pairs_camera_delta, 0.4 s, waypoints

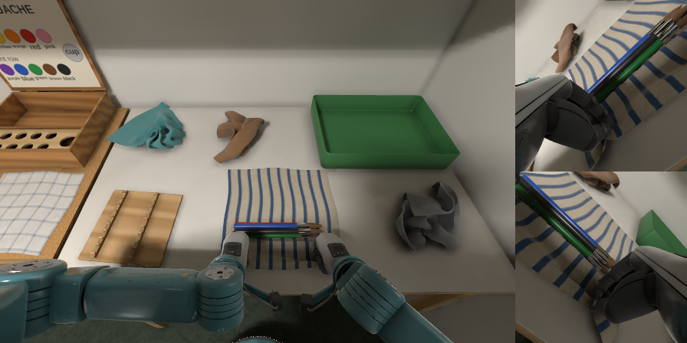R 145 210 576, 0 58 81, -1 -81 58, 0, tips 15 44 122, 21 55 125, 4 52 124. L -40 208 578, 0 58 81, 1 81 -58, 0, tips 15 -49 120, 22 -53 124, 5 -52 123. Base. Head 0 52. Camera 596, 0 -62 -78

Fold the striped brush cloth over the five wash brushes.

R: position x=+0 y=-5 z=-2 rotation rx=-2.3 ry=+0.0 rz=+0.0 thumb thumb_x=+3 thumb_y=+19 thumb_z=-9 index index_x=-1 index_y=-15 index_z=-7 middle middle_x=+0 middle_y=-5 middle_z=-2 | L: position x=+0 y=-4 z=-2 rotation rx=-2.5 ry=+0.0 rz=+0.0 thumb thumb_x=+3 thumb_y=-15 thumb_z=-7 index index_x=-2 index_y=+14 index_z=-6 middle middle_x=+0 middle_y=+4 middle_z=-2 | base forward=+0 left=+0 turn_left=+0.0
